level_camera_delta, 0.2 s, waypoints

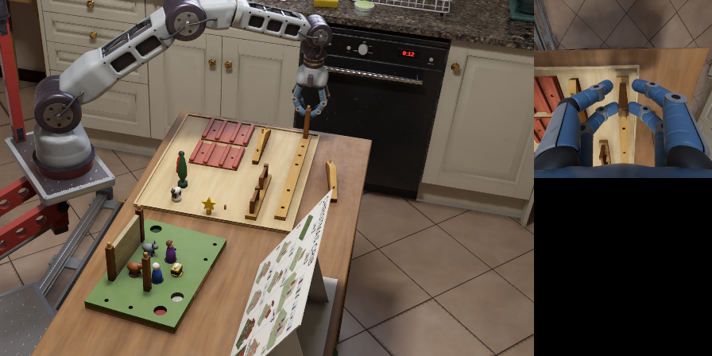R 188 1142 1965, 0 100 0, 98 0 -20, 26, tips 18 -21 147, 18 20 147, -18 14 145, -18 -13 145. Base. Camera 1253, 3 58 81, 100 -5 0

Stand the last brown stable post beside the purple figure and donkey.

R500500500500500500501t500500500i500500500m500490497r500511496 B500500500
